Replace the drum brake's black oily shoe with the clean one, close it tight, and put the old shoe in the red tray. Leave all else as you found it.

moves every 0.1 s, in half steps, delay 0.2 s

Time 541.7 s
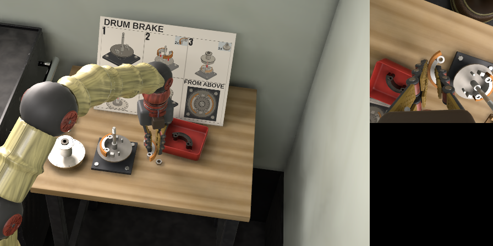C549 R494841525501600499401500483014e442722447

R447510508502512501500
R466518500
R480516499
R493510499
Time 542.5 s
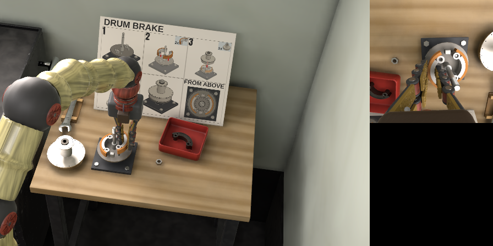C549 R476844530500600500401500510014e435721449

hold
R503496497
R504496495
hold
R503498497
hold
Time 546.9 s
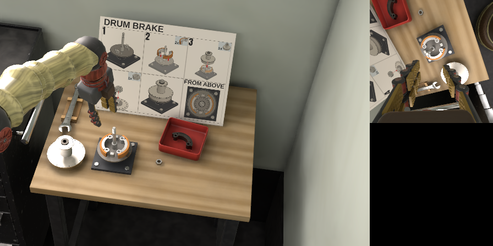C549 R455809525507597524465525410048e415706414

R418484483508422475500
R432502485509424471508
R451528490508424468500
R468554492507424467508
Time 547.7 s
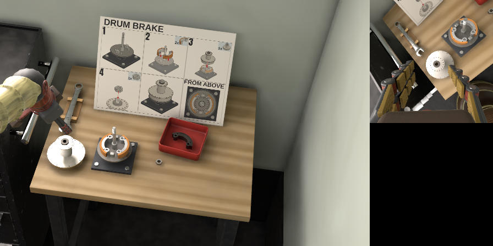C549 R430819521510589546579521442071e410708399

R501560496506456474500
R501540496505470481500
R503518497503486490500
R503504497501496496500
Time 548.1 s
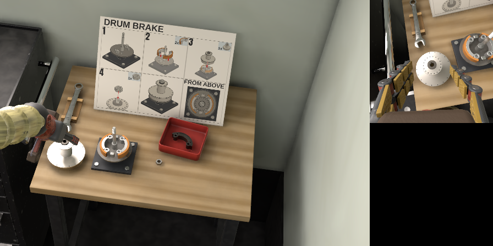C549 R430833521509585553597505476076e410710403

hold
hold
R502510507499500502494
R504524514499500502490
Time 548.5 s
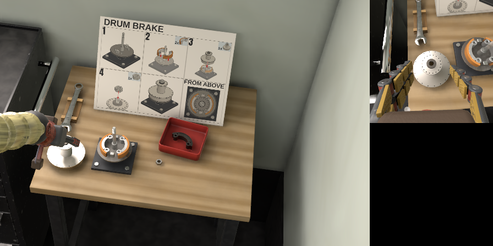C549 R430836521510583554599500483076e411710405

R506534521
R506534521
R504528517
R503520513503500500500
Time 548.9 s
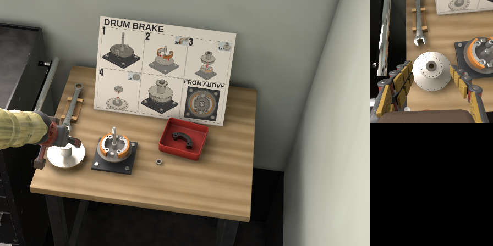C549 R431841524509584553598500483076e412711411

R502510504
R500500500
hold
R500496497500500500460
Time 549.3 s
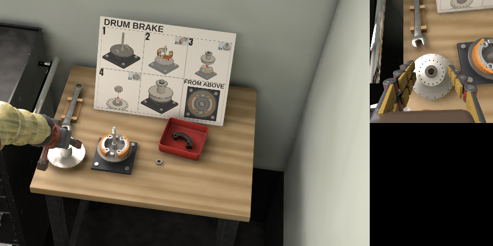C549 R431847527509584554598500483066e413713418

R501498498500500500460
R501498498500500500460
hold
hold
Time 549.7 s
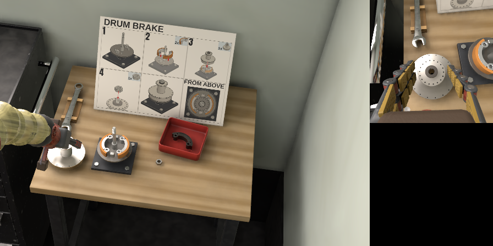C549 R431846527509584554598500483066e413713418

R501496496500500500460
R501496496500500500460
R500496497500500500490
R501496498502500501490
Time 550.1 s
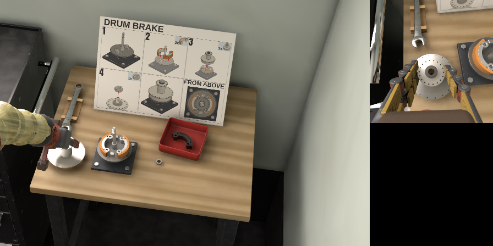C549 R431847527509584554598500483051e413713418

R501496498502500501490
hold
R500496497500500500500
R500496497
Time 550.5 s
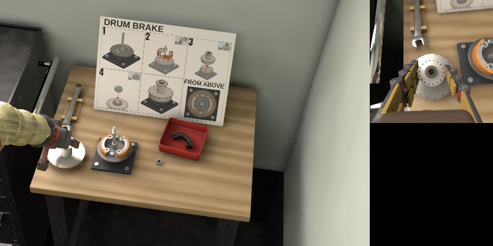C549 R431847527509584554598501483051e413713418

hold
hold
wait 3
R498494499
hold
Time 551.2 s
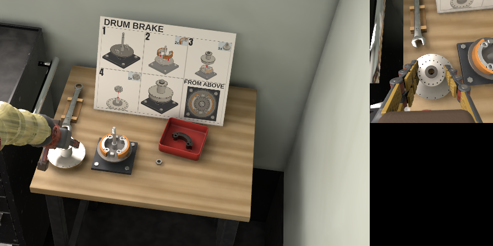C549 R432847527509584554599500483051e413713418

hold
R500480497
R501460498
R511436499502504501500
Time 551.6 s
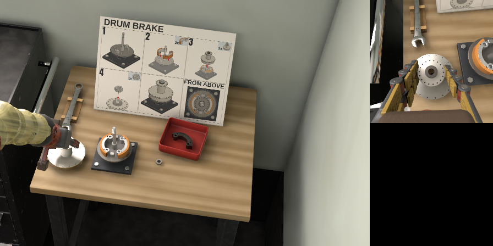C549 R431847527509584554598500483051e413713418

R521420499502508501500
R530404499501510498500
R538398501501512498500
R547400503501514498500
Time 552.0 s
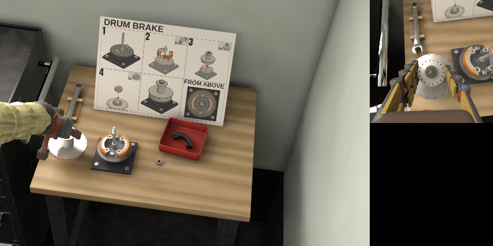C549 R435831528511584553598501478051e411710408

R557410503500514500500
R570418504501514498500
R580430504501514498500
R588454503501514498500
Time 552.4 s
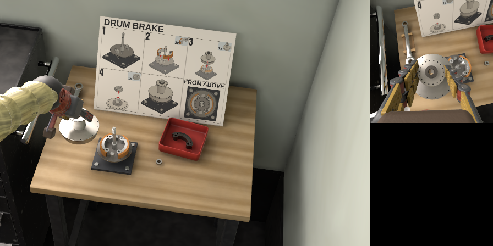C549 R445814528516584552595501470051e411708403

R590480505501514498500
R571512502501510498500
R547534500501506498500
R523538498501504498500
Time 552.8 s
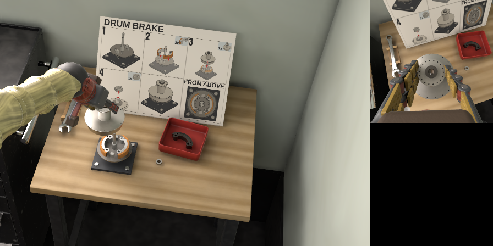C549 R464809530521584550592501461051e413707407

R505530497
R499514494
hold
hold
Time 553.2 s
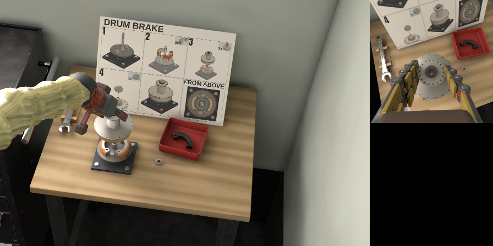C549 R467816530522584550591500459051e414708411

hold
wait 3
R503494497
hold
hold
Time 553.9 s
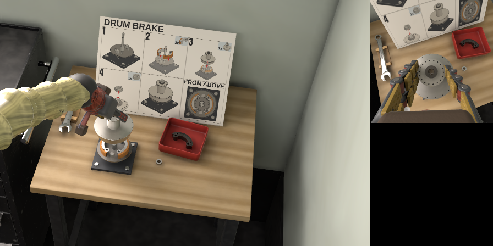C549 R467816530522584550591500459051e414708411

hold
R498496496
R498502496
R500506497
R501506496
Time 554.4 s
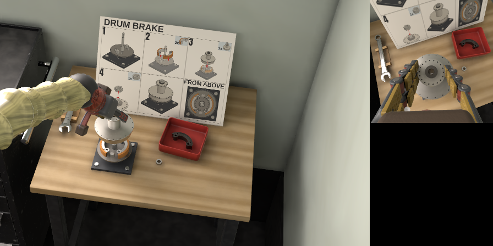C549 R467817530522584550591500459051e415708411

R501504496
R501504496
R500504497
hold
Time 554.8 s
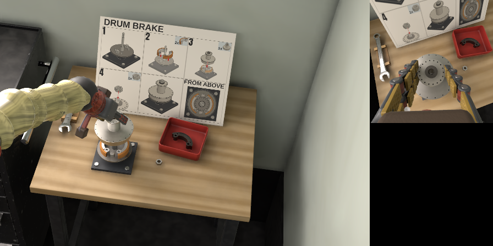C549 R467819530522584550591500459051e415708412

hold
R501494496
hold
R501496496
